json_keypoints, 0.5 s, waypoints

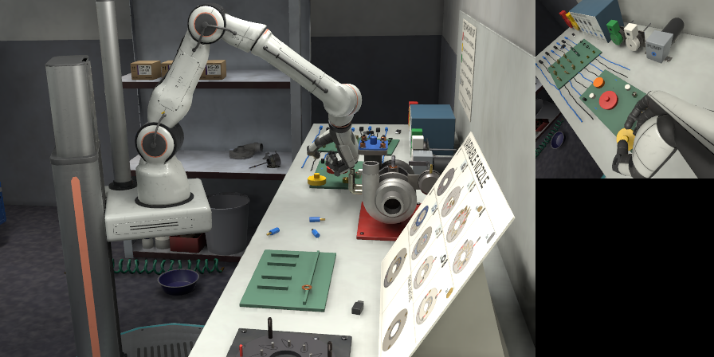R 540 36 896, -50 60 -63, 83 11 -55, 13, tips 24 42 154, 24 92 156, 9 62 105, -14 57 94, -30 56 84. Base. Camera 27 -1835 1450, 17 94 -30, 98 -19 -3
{"arm": {"points": [600.0, -35.7, 971.4, 525.9, 33.9, 905.3, 553.5, 37.7, 886.9], "thumb": [24.2, 42.0, 154.4], "index": [24.4, 91.9, 156.5], "middle": [8.7, 61.5, 105.1], "ring": [-13.8, 56.8, 93.5], "little": [-30.1, 55.8, 84.4]}, "base": [0.0, 0.0, 0.000]}

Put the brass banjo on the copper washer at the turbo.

{"arm": {"points": [610.8, -54.2, 956.1, 541.1, 38.3, 920.6, 556.3, 32.5, 891.4], "thumb": [24.9, 41.9, 154.1], "index": [24.4, 90.9, 155.7], "middle": [8.3, 62.1, 105.1], "ring": [-13.8, 56.7, 93.5], "little": [-30.5, 55.8, 84.5]}}
